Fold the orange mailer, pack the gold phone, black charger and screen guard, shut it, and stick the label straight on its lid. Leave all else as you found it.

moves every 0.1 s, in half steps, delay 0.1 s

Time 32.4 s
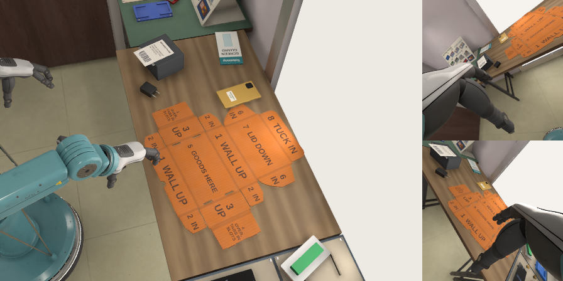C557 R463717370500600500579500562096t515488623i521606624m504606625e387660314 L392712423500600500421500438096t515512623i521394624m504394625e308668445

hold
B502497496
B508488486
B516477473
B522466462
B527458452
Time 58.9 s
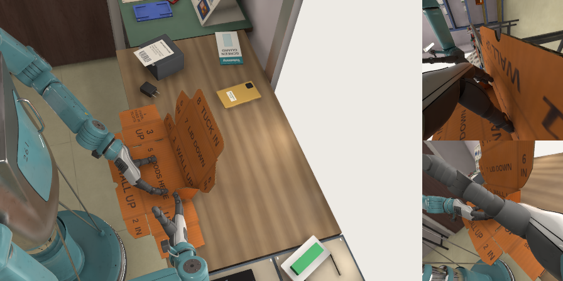C557 R473753353417541536548524584096t622502532i528644596m504654601e435723292 L475765393580556521471505596096t515512623i521401626m504393625e381724456

R499510542499504502500m500498501
R506512540500504500500m500498502
R513514536i500500499m500499500
R518518533i500502498m500501499
R511510512i501503497m500502498
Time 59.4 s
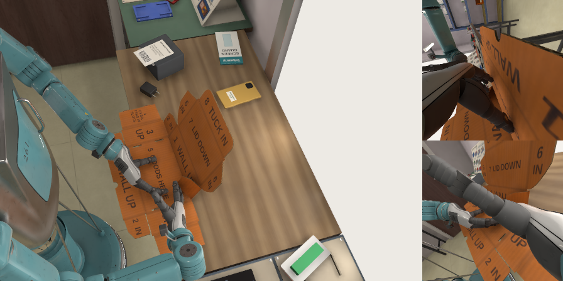C557 R473755364417541539551524583096t622502532i526643597m504652603e435724298 L475765393580556521471505596096t515512623i521401626m504393625e381724456

R494492481i501504495m500500501
R486480453500498500500i500501498 Lt520499499
R494482441500496500500i500498502
R497490432501494496500m500501499
R492498422506494489500m500502498
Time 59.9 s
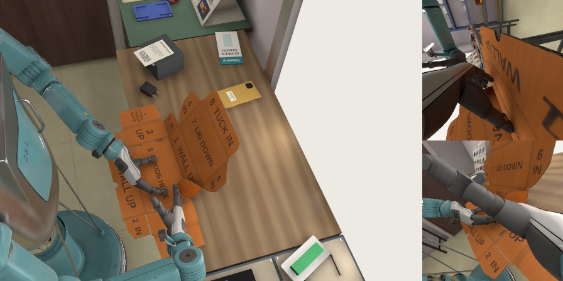C557 R472753358417541538550524583096t622502532i527645595m504651604e435724294 L475765393580556521471505596096t515512623i521401626m504393625e381724456

R479504417509498480500 L496516511501494504500t522498499e496500501
R463514422509500472500 L496500513501490504500t520498499e497498503
R451522437511502468500 L498486514497488509500t519498500i503510502e504496508
R447526457511502466500 L503480511492490518500
R445530469512502464500 L506482508489494526500t510499500i499491499
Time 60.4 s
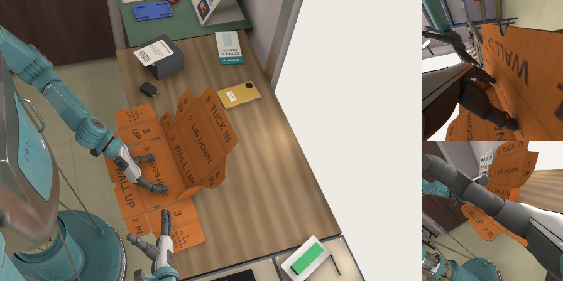C557 R466755339425553539552510585096t622502532i527644597m504653602e421723280 L475764394578557524468504595096t522512623i523409627m504393625e382723458

R447532476512504464500 L506490506487498532500t508500499i497484497
R448532479512504464500 L507496504489502534500t500501499i497485496
R449532481512504464500 L509500505488502536500t489502500
R447536487511504466500 L509500503488502536500t485502501
R445540494511504466500 L509500503488502536500t485501501i500496499
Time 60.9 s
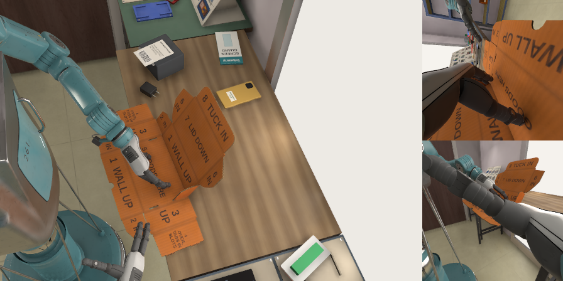C557 R452765332450571550553480582096t622502532i527644597m504653602e397722276 L476761396557580519465503594096t533512623i521398626m504393625e395716465

R437544511511506466500 L508500503488502536500t489499500
R429552531511506466500 L509500503488502536500t493499500
R433560549512506470500e443490532 L509500505488502536500
R448568561511504474500e477496513 L509502505488502536500
R470566564505502478500e504506506 L508508503490502530500
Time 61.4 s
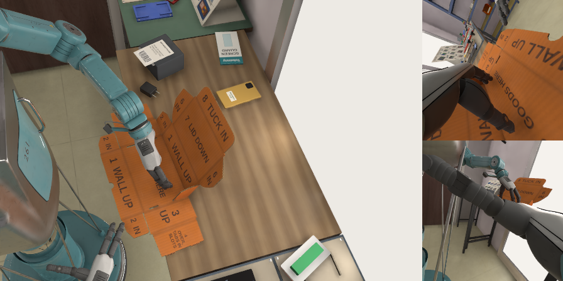C557 R436777337476576560548456576096t622502532i527644597m504653602e378719284 L477762397529595509466501594096t515512623i521396625m504393625e409707467

R498552563501502484500e525514506 L504520499494500519500
R519534557500500487500e534518511 L502528501497500509500
R530518550e534520520 L500532500
R525508538499500496500e523514518 L497530501
R515502518e510506509 L497530503i500498499
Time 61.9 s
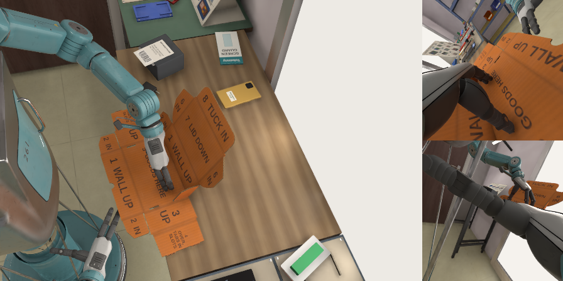C557 R436789353487577562542447574096t622502532i527644597m504653602e383723287 L478765396514599503466502594096t515513623i521396625m504394625e413706465

R505502504
Lt501497501
Lt501496501i501496499
hold
Lt501495501i501496498m500497501
